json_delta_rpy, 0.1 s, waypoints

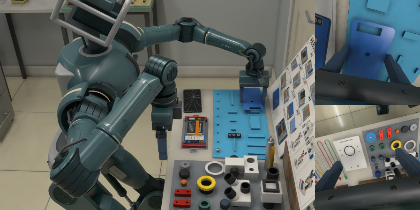R 270 -306 327, 0 0 -100, -1 100 0, 110. L 541 311 36, 0 0 -100, -100 -1 0, 74. Base. Camera 397 -1193 1061, -13 81 -57, 99 11 -6

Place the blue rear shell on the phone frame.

{"right": {"position": {"x": 0.1, "y": 0.1, "z": 0.0}, "rotation": {"roll": -0.2, "pitch": -0.2, "yaw": -0.5}}, "left": {"position": {"x": -28.6, "y": -26.1, "z": 9.5}, "rotation": {"roll": 0.0, "pitch": 0.0, "yaw": -0.5}, "grip": 0.65}, "base": {"forward": 0.3, "left": -0.3, "turn_left": 0.0}}
